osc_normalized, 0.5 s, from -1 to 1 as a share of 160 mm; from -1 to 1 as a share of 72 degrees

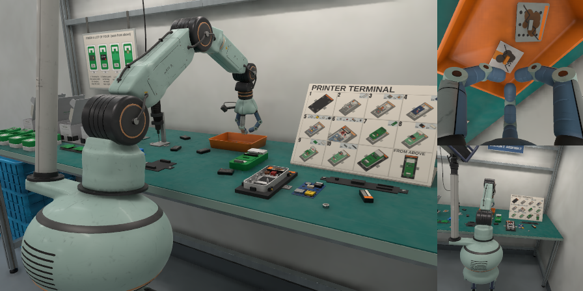R 640 14 862, 15 6 -99, 97 17 16, 15, tips 0 -16 133, 13 8 133, -13 8 132. Base. Camera -577 -651 1172, 81 54 -25, 55 -84 -4

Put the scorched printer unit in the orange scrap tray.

[-0.003, 0.000, 0.005, 0.000, 0.000, 0.000, -0.02, 0.000, -0.228, 0.097, 0.218, 0.124, 0.100, -0.218, 0.125, 0.106, 0.000, 0.000, 0.000]
